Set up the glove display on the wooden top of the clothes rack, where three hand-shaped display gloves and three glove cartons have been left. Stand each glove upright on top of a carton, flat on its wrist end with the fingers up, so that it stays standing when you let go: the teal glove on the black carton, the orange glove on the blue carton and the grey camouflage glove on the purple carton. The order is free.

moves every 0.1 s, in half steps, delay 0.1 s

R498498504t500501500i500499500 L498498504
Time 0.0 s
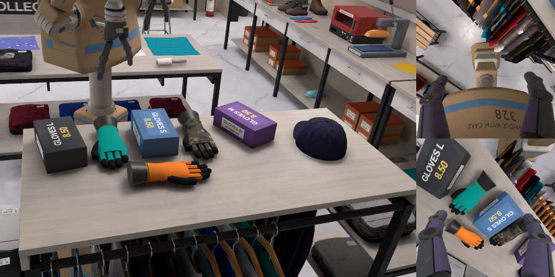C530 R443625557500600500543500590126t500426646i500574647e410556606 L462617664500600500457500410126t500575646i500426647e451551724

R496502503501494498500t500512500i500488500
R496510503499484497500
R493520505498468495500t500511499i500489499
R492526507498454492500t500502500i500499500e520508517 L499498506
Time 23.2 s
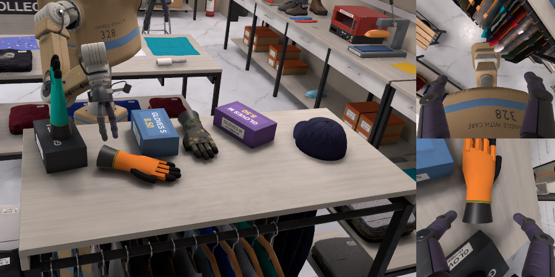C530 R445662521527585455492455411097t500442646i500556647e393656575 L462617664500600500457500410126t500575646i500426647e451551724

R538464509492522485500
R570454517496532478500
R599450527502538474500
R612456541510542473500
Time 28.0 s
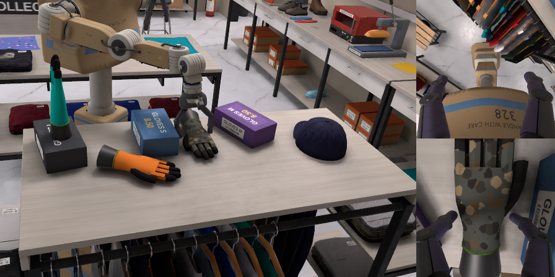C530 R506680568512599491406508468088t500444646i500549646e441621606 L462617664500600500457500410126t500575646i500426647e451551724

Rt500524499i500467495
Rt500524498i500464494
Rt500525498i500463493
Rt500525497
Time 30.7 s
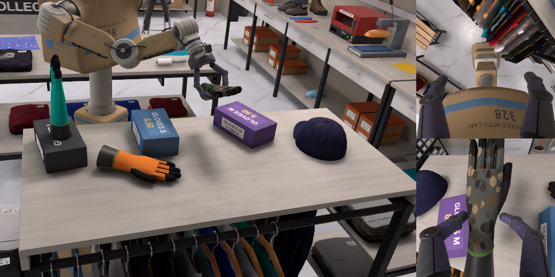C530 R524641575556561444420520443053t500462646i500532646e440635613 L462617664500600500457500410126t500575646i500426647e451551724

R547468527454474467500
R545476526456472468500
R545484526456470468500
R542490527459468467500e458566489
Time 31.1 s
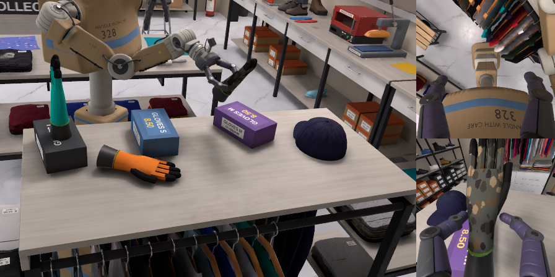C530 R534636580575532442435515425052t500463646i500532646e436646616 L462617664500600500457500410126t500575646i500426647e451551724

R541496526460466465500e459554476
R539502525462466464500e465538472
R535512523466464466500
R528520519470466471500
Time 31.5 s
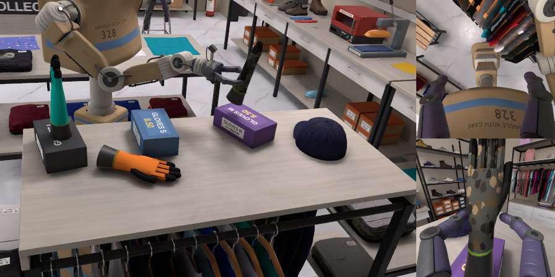C530 R544634585590496457457504410052t500463646i500531646e429657613 L462617664500600500457500410126t500575646i500426647e451551724

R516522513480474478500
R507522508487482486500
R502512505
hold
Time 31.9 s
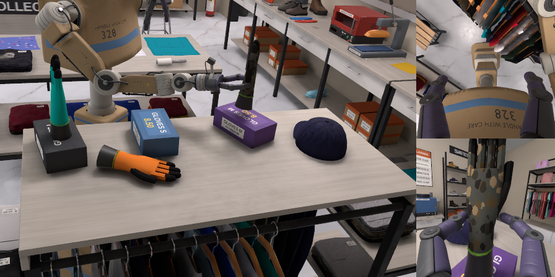C530 R548639588594478474472496404052t500463646i500531646e426659609 L462617664500600500457500410126t500575646i500426647e451551724

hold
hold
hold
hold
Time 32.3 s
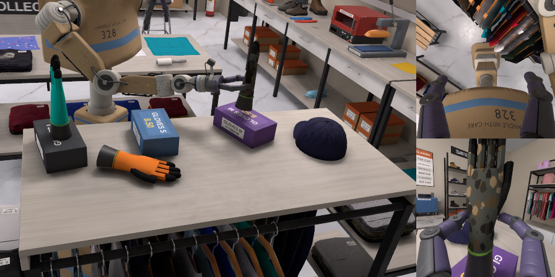C530 R548639588594478474473496404052t500463646i500531646e425659609 L462617664500600500457500410126t500575646i500426647e451551724

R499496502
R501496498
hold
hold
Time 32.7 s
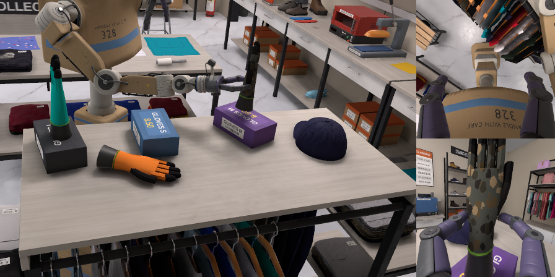C530 R549639587594478474473496404052t500463646i500531646e426659609 L462617664500600500457500410126t500575646i500426647e451551724

R498496504
hold
R498498504499500497500
R499508506497500496500
R498520508498500495500
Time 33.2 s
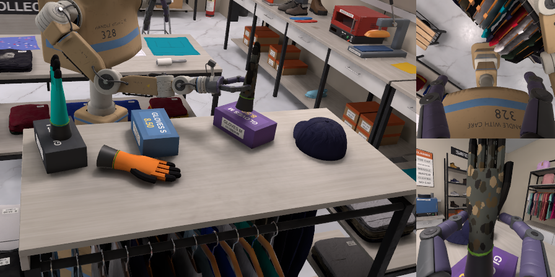C530 R549640587594477474473496404052t500463646i500531646e426659609 L462617664500600500457500410126t500575646i500426647e451551724

R498520508498500495500
R499516506
R498512504
R498510504
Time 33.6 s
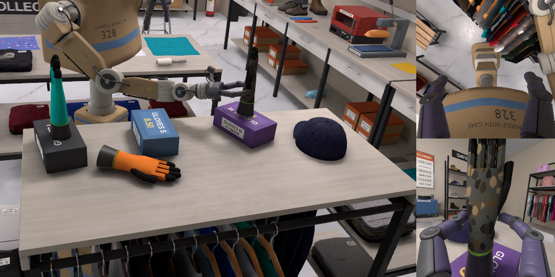C530 R549645588593474475473496404052t500463646i500531646e427659611 L462617664500600500457500410126t500575646i500426647e451551724

hold
hold
hold
R498502504t500514497i500479494
R498500504t500505500i500493499
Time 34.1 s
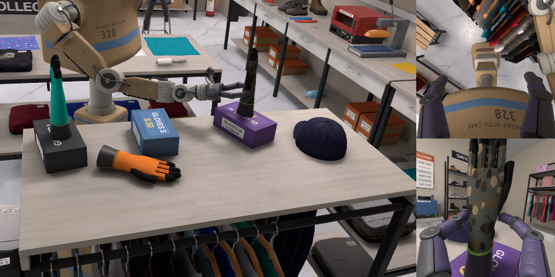C530 R549645588593474474473496404052t500463646i500531646e427658612 L462617664500600500457500410126t500575646i500426647e451551724

Rt500499500i500501500
R496498503t500497500i500503500
R495496504t500495500i500504500
R494494506t500484500i500518500
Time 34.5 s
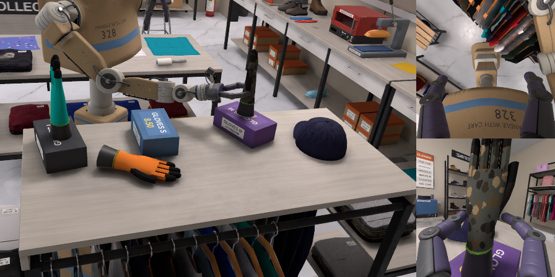C530 R549646587593474475473496404059t500460646i500536646e427659612 L462617664500600500457500410126t500575646i500426647e451551724

R493494505t500469498i500533498
R491496504t500473499i500537497
R483496507t500487500i500525497
R473494508t500500501i500505500
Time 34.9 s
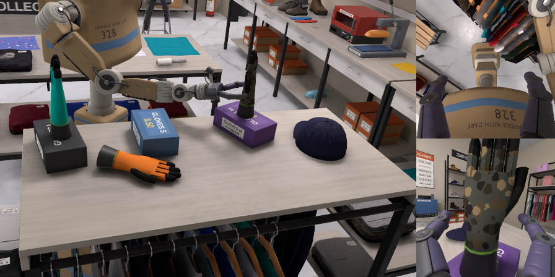C530 R548645588593474475473496404123t500430645i500570645e426660611 L462617664500600500457500410126t500575646i500426647e451551724

R455496512i500495502
R441494516i500493502
R441494518e452534484
R450494517
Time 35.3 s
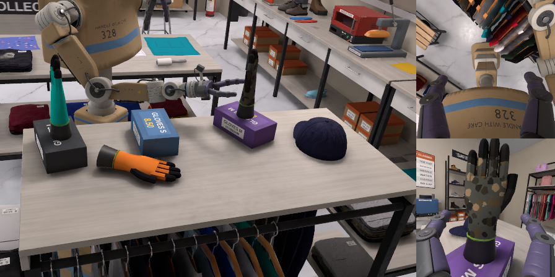C530 R538645590593475474473496404119t500432646i500568646e418667609 L462617664500600500457500410126t500575646i500426647e451551724

R470496509
hold
hold
R500496504
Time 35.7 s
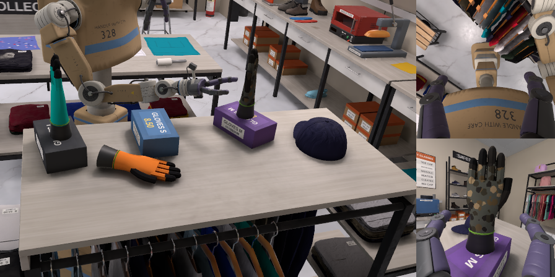C530 R533645592593475475473496404118t500432646i500567646e412671608 L462617664500600500457500410126t500575646i500426647e451551724

hold
hold
R485496503499504506500t500509500i500495500
R474496502499508515500
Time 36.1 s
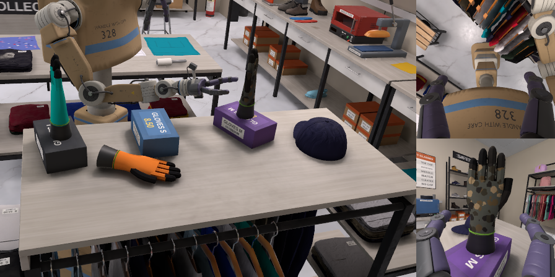C530 R533645592593475474472496404118t500433646i500567646e412671608 L462617664500600500457500410126t500575646i500426647e451551724

R464494492500512525500t500502500i500495500
R454496480503518533500t500499500i500495500
R446496460503522542500t500499500
R445498446504522548500t500502499e507484474
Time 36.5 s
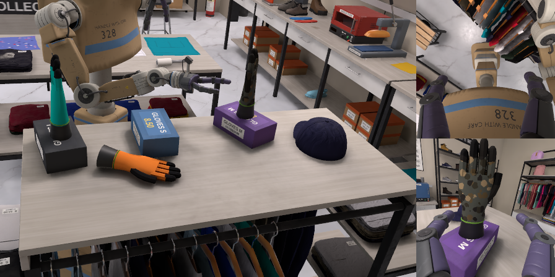C530 R524645588593495464464490407105t500438647i500560647e408673606 L462617664500600500457500410126t500575646i500426647e451551724

R442500431508524554500t500499500i500498501e519470465
R439502418508526557500t500504501i500491501e528456456
R439504411511524556500t500501500i500499500e529448450
R438506404514524555500t500505500i500494500
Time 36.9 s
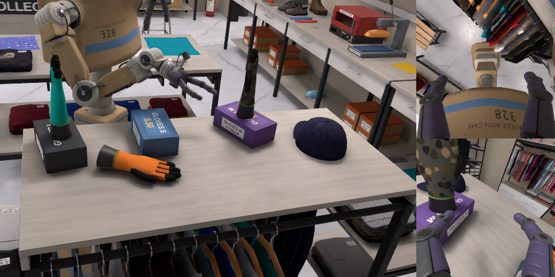C530 R512647572581531450455479413098t500440647i500555647e410668599 L462617664500600500457500410126t500575646i500426647e451551724

R434506397517522554500t500500499i500504499
R434506399519520553500
R433508404521516550500
R431510404523512546500
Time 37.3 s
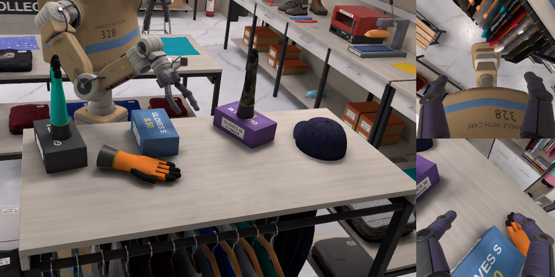C530 R497651549554565446452471417099t500442646i500557647e415657590 L462617664500600500457500410126t500575646i500426647e451551724

R425512406524508544500
R423514407526502541500
R420518412528494537500
R414522418530486537500
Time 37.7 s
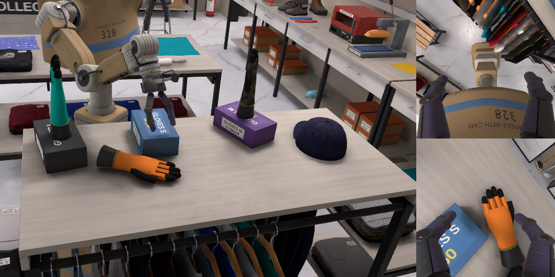C530 R480655529529587460459474413100t500441646i500558646e419646584 L462617664500600500457500410126t500575646i500426647e451551724

R414528432531476532500
R422536447529470527500
R449536473520474517500
R472528492513480509500
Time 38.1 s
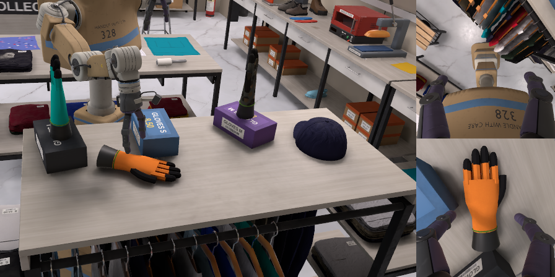C530 R463663515513598485480488403100t500441646i500558646e417631576 L462617664500600500457500410126t500575646i500426647e451551724

R488514501
hold
hold
R495496504500500500500
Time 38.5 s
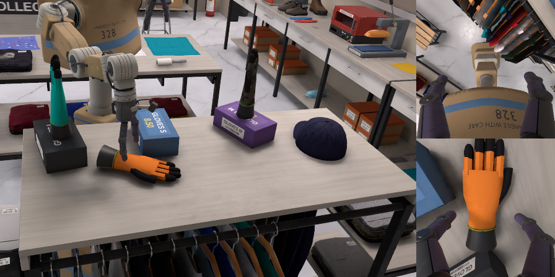C530 R461666514512599490487492401100t500441646i500558646e416627574 L462617664500600500457500410126t500575646i500426647e451551725

hold
hold
hold
hold
R497498510
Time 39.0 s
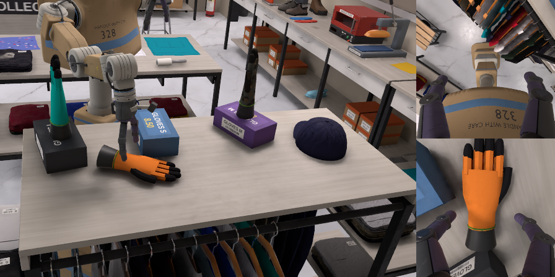C530 R461666514512599490487492401100t500441646i500558646e416627574 L462617664500600500457500410126t500575646i500426647e451551724

hold
hold
hold
R499516506
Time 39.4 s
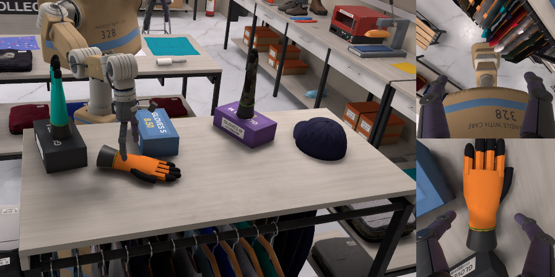C530 R461667515512599490487492401100t500441646i500558646e416628574 L462617664500600500457500410126t500575646i500426647e451551724

R501538503
R504548502
R504542502497500501500
R501532503
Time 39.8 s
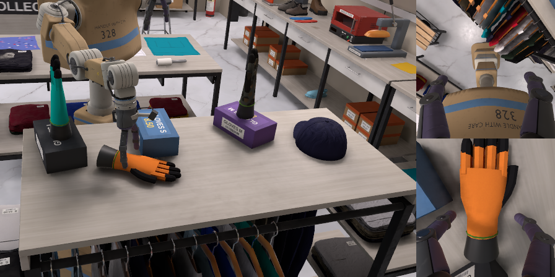C530 R462674514511599491487492401100t500441646i500558646e416630575 L462617664500600500457500410126t500575646i500426647e451551724

R500522504
R497510505
hold
hold
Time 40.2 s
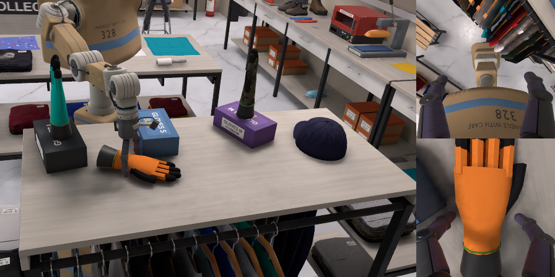C530 R462680514511599490487491401100t500441646i500558646e416631575 L462617664500600500457500410126t500575646i500426647e451551725

R496496507
hold
hold
Rt500506500i500494500
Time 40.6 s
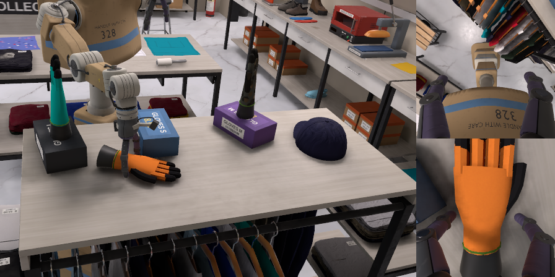C530 R462680514511599489487491401100t500441646i500558646e416632575 L462617664500600500457500410126t500575646i500426647e451551724

hold
Ri500494500
Rt500502500i500494500
Ri500494500
Rt500502500i500494500
Rt500503501i500492501
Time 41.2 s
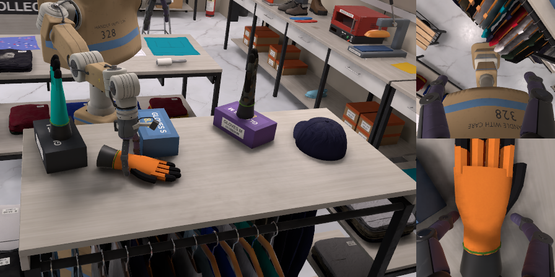C530 R462680514511599489487491401087t500447646i500550646e416632575 L462617664500600500457500410126t500575646i500426647e451551724

Rt500512500i500479499
Rt500522499i500467496
Rt500523498i500465494
Rt500526498i500463493
hold
Rt500525497
hold
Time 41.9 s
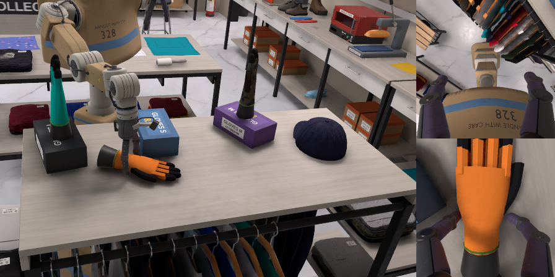C530 R462680514511599489487491401076t500451646i500544647e416632575 L462617664500600500457500410126t500575646i500426647e451551725

hold
hold
hold
R494494506
hold
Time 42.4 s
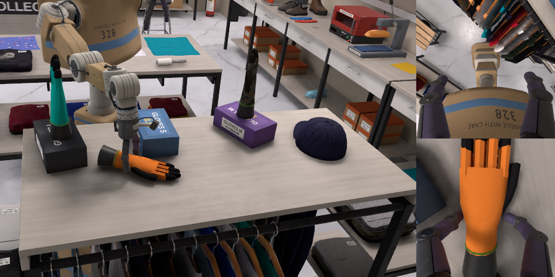C530 R462680514511599489487491401067t500455646i500539646e416632575 L462617664500600500457500410126t500575646i500426647e451551725

Rt500526496i500466491
hold
Rt500526495
hold
R494486506499502497500
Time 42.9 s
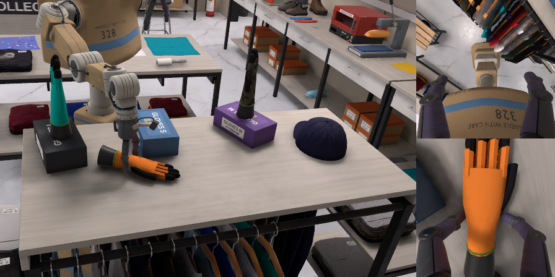C530 R462680514511599489487491401060t500459646i500536646e416632575 L462617664500600500457500410126t500575646i500426647e451551725

R494474506498506495500i500467490
R495458509492512489500
R494442511489518483500
R493430512484524475500
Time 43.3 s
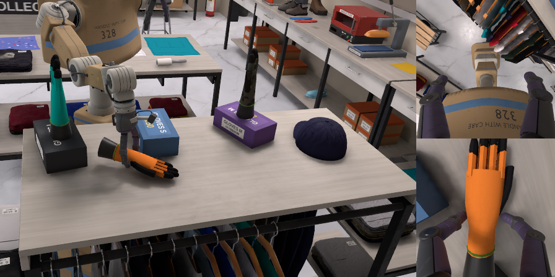C530 R462672514518597483478487403056t500461646i500534646e415639577 L462617664500600500457500410126t500575646i500426647e451551725

R494424515478530468500
R497426519474534464500
R500430521471534462500i500471491
R501434523466532462500
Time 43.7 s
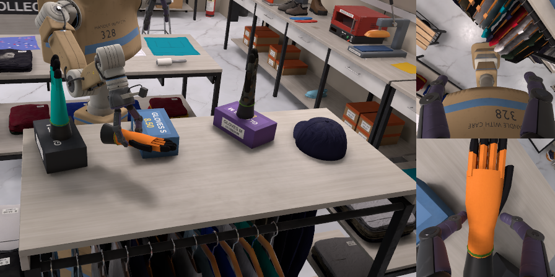C530 R462659516533587463455480413054t500462646i500532646e411648579 L462617664500600500457500410126t500575646i500426647e451551725

R501440528464528461500
R503446533464522461500
R505448537463518460500
R508454545459512458500
